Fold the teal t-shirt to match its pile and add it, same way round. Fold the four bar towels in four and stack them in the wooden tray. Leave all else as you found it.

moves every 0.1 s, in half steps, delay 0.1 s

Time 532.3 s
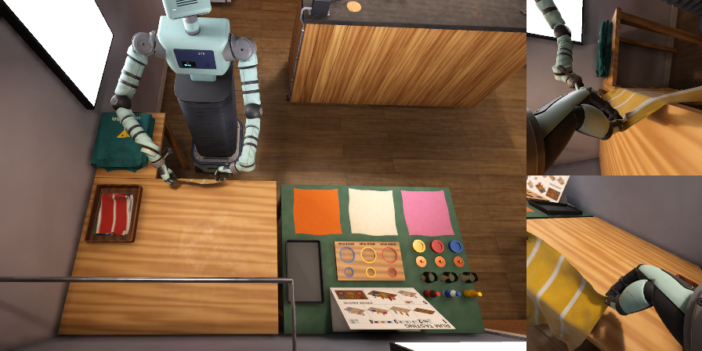C568 R403852383542591503507500400000t513538602i516546605m504543603e340801465 L461852382469581450591511460000t513463602i517455605m504456604e503814465

R500494510 L500494510492520487500
R500494510 L500494510489520487500
R501494508 L500494510489520487500
R501494508 L501494508490520486500
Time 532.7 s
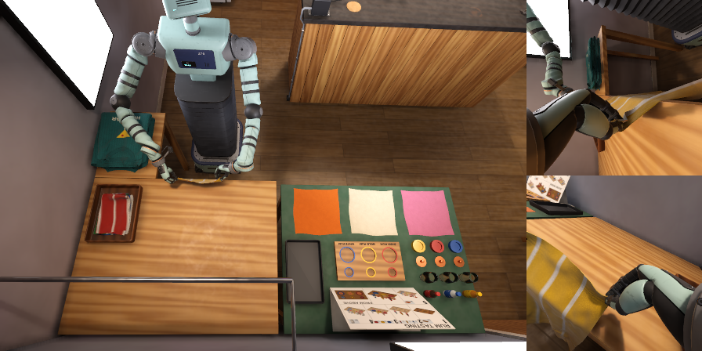C568 R403851384542591503507500400000t513538602i516546605m504543603e338802465 L461852384468580449584499446000t513463602i517455605m504456604e503812463

R501496508 L501494508492520487500
R500496507 L501496508492522487500
R499494509 L501494508490522486500
R500494510 L501494508490520486500
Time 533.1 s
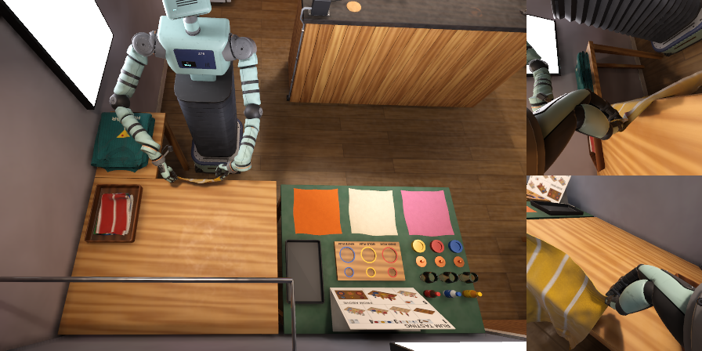C568 R403851386542591503507500400000t513538602i516546605m504543603e338802466 L461851385469580449573486433000t513463602i517455605m504456604e503810462

L500494507494516488500
R501496506 L501494506496510492500
L501496506498506496500
R500496503
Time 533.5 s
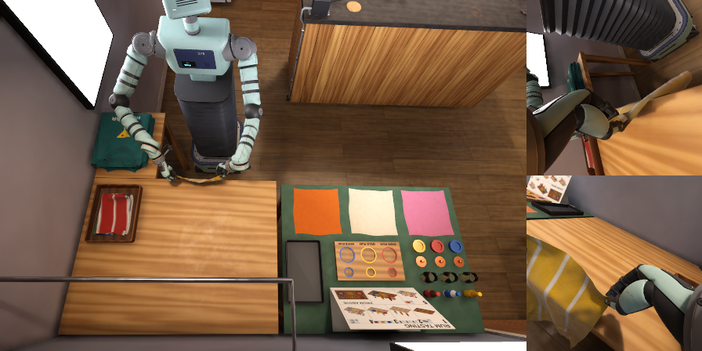C568 R403851387542591503507500400000t513538602i516546605m504543603e337802467 L461851386469580448564478427000t513463602i517455605m504456604e503809461

hold
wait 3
L498496503
hold
L499496502
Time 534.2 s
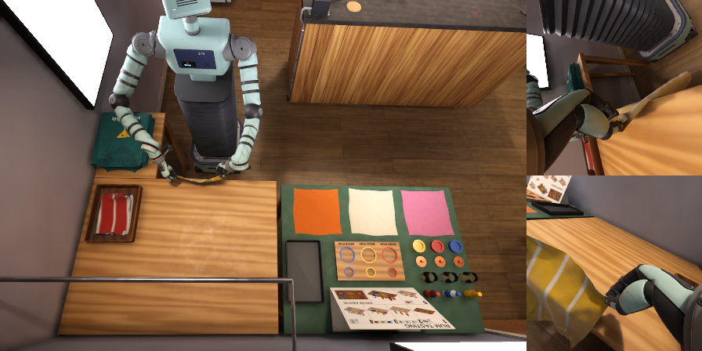C568 R403851387542591504507500400000t513538602i516546605m504543603e337802467 L461851386469580449564478427000t513463602i517455605m504456604e503809461

hold
hold
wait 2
R500500503 L503500502
R500506500 L504506501
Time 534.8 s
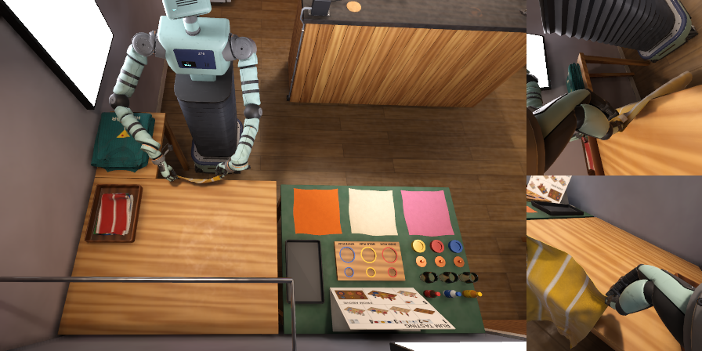C568 R403851387542591503507500400000t513538602i516546605m504543603e337802467 L461851386469580449564478427000t513463602i517455605m504456604e503809461

R501510498 L507510500
R501514498 L509514501
R498516499 L510514500
R500514497 L510514500
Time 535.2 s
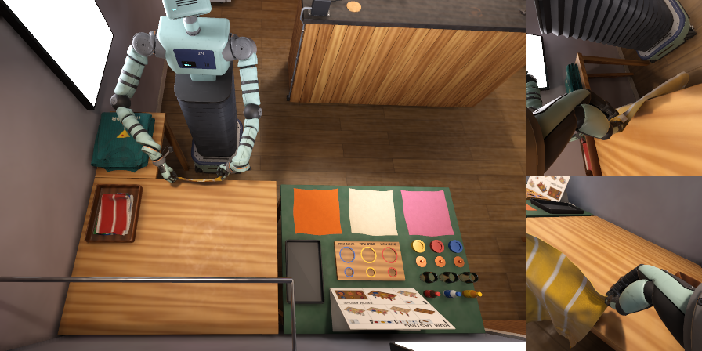C568 R403854386542591504507501400000t513538602i516546605m504543603e338803467 L462854386469580449564478426000t513463602i517455605m504456604e502809460

R501510498 L507510500
R502506501 L504506501
R499502502 L503502502
hold
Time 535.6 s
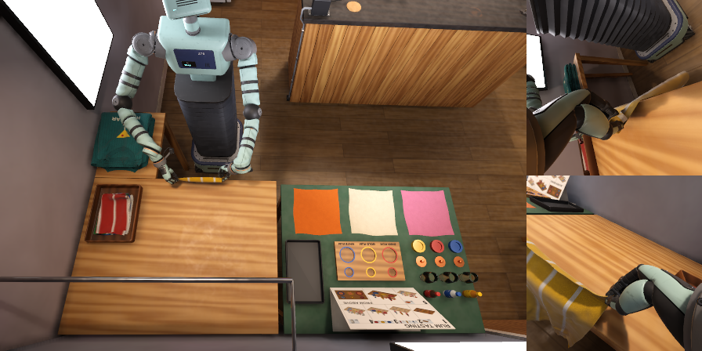C568 R403857385542591504508500400000t513538602i516546605m504543603e339804466 L464857385469580449564478426000t513463602i517455605m504456604e502809460

L500496503
hold
hold
B502499500
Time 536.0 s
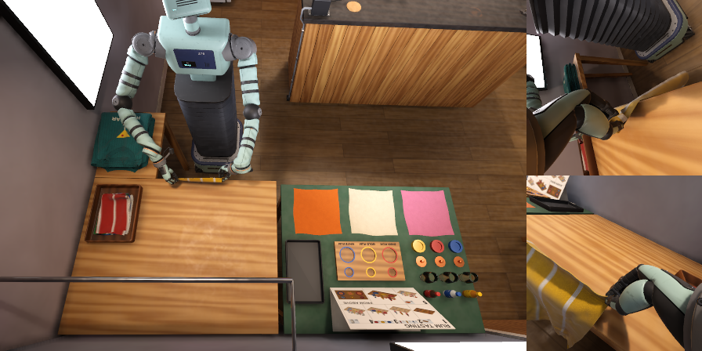C568 R403857385542591504508500400000t513538602i516546605m504543603e340804466 L464857385469580449564478427000t513463602i517455605m504456604e502809460

B507500500
B516500500
B525500500
R502502494 B533500500
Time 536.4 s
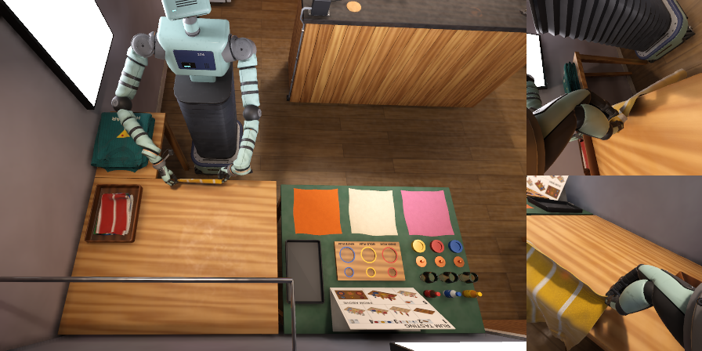C568 R402856381542591503507500400000t513538602i516546605m504543603e340804463 L463856381469580448564477427000t513463602i517455605m504456604e502808456

L501502496500500500500 B540501500
B547501500
B552500500
B557500500
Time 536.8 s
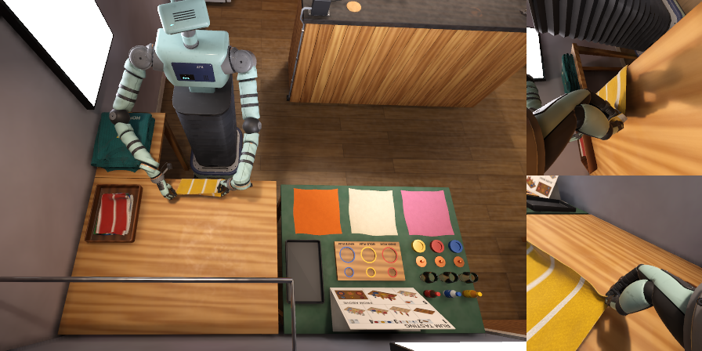C568 R403857362542591504507500400000t513538602i516546605m504543603e340804446 L464857362469580448564477427000t513463602i517455605m504456604e502808439

B560500500
B561501500
B560501500
B560500500
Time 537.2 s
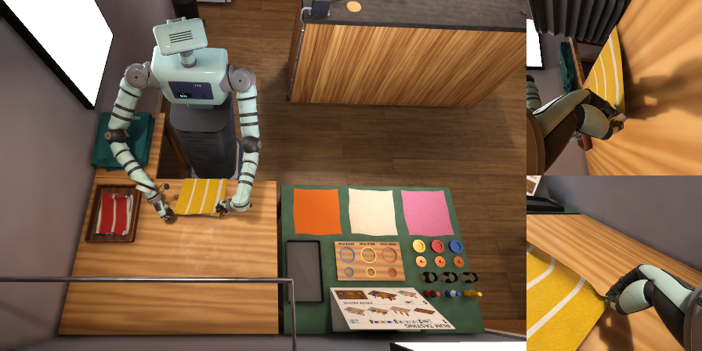C568 R402857335542591504507501400000t513538602i516546605m504543603e340804420 L463857335469580449564477427000t513463602i517455605m504456604e502809413

B558500500
B554501500
B549501500
B543500500
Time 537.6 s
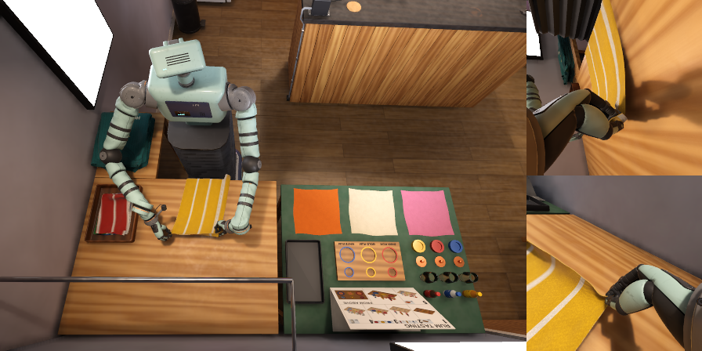C568 R402857310542591504507501400000t513538602i516546605m504543603e339804394 L463857310469580449564477427000t513463602i517455605m504456604e502809388

B536500500
B528500500
B519500500
B510500500
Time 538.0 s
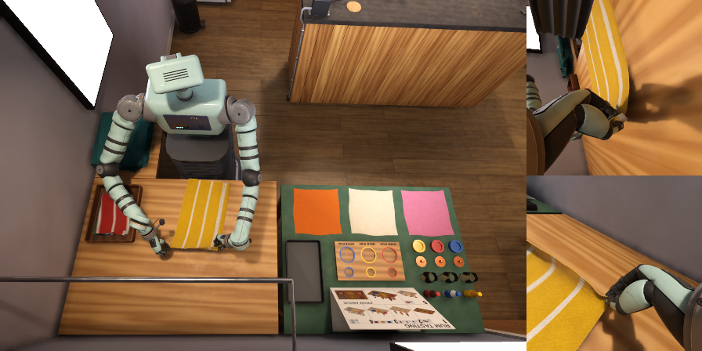C568 R402857295542591504507501400000t513538602i516546605m504543603e339804378 L463857295469580449564477427000t513463602i517455605m504456604e502809372

hold
hold
hold
hold
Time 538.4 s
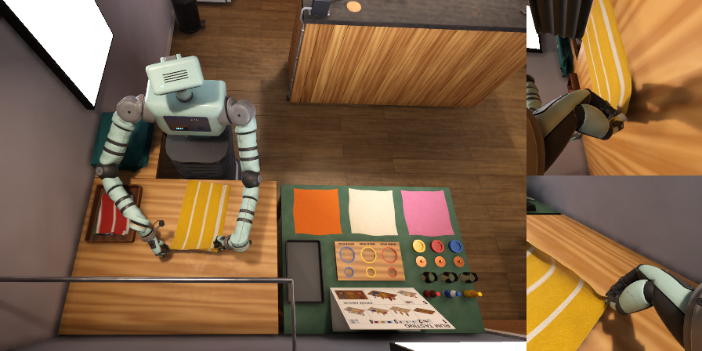C568 R402856295542591503508500400000t513538602i516546605m504543603e339804375 L463856295469580448564477427000t513463602i517455605m504456604e502809369

hold
hold
hold
hold
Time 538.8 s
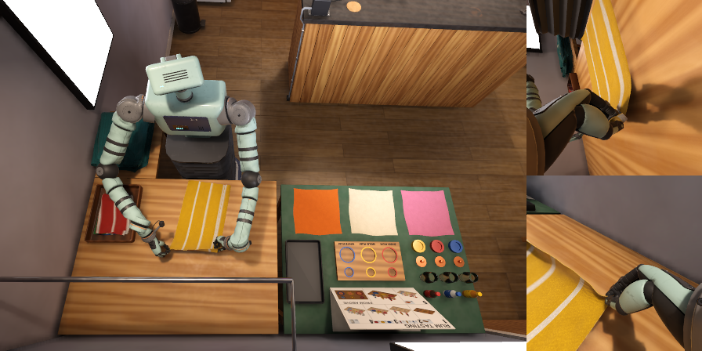C568 R402857294542591504507501400000t513538602i516546605m504543603e339804375 L463857294469580449564477427000t513463602i517455605m504456604e501809369

R500500503497502500500 L499498502500496500500
R498504499494502501500 L500504497502492501500
R499510494490504500500 L499510492504490501500
R499516494487506501500 L496514488506486502500
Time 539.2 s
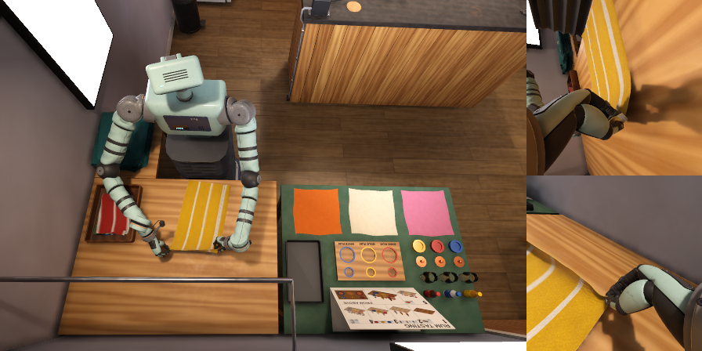C568 R402858293542591500506497400000t513538602i516546605m504543603e339805376 L463858293471580448567478429000t513463602i517455605m504456604e501809369

R499518494486506502500 L496516488506484502500
R498516496486506502500 L497514490506484502500
R498516499486506502500 L500514493506484502500
R498518499488508504500 L499516494506482502500
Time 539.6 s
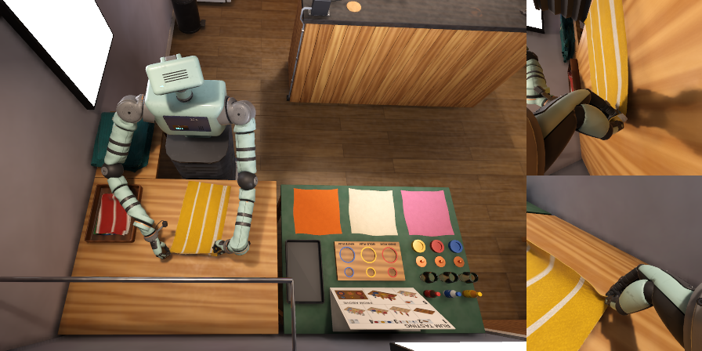C568 R402863291541591489502487401000t513538602i516546605m504543603e341810379 L462862290476583450575483436000t513463602i517455605m504456604e497805366

R500520497488508504500 L497518493508482503500
R498520499488508504500 L497516493508482503500
R500516500489508502500 L498510499507484500500
R499510502492506501500 L499506504506488499500
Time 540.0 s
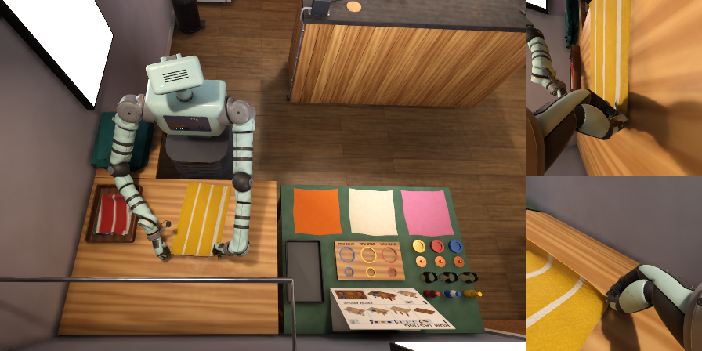C568 R401867290538590479497479402000t513538602i516546605m504543603e345816383 L462867288480585452583488446000t513463602i517455605m504455604e492798361

R499504502
R500500503499500502500
R500496503499500502500
hold
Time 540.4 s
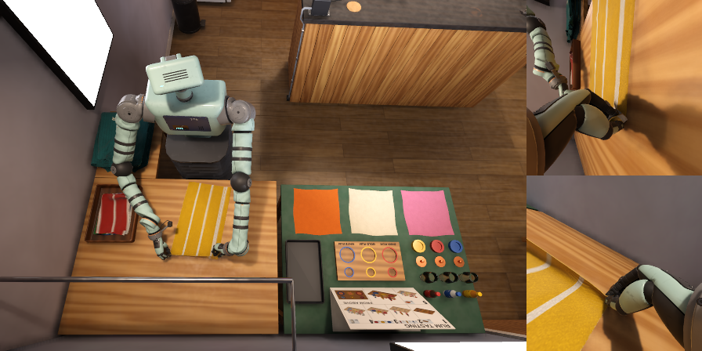C568 R401869290536590476495476403000t513538602i516546605m504543603e347819384 L462868288483586452585489449000t513463602i517455605m504455604e490796360

hold
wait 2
L502496504499498502500t501489495i500510496e496490495
L503496502499496502500t501497499i501504499m500500499e493484493
L505494503499496502500t500505501i501497500m500496500e500492497
